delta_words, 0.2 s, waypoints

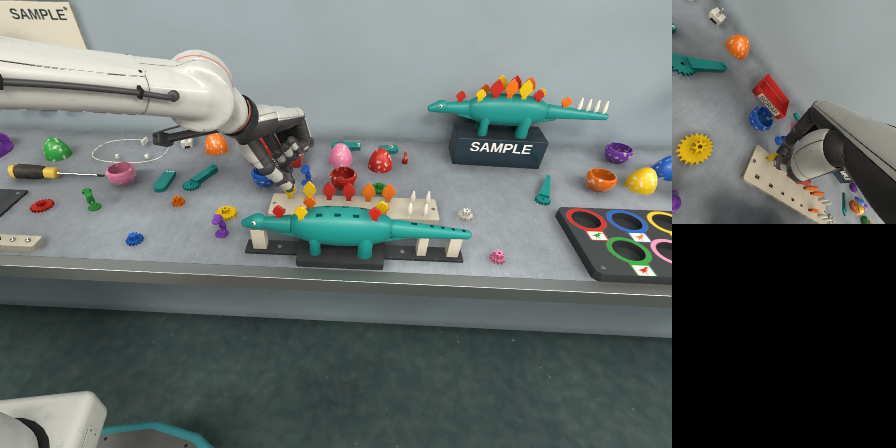R -93 435 644, 35 94 4, 12 -8 99, 0, tips 22 58 176, 23 77 178, 9 61 101, -14 57 90, -30 55 81. Base. Camera 491, 0 65 76, 100 -1 0

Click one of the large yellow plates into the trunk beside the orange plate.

R right 3 up 47 near 4 open 1t506544477i509457475m500501491r500501492l500502493 B500500500
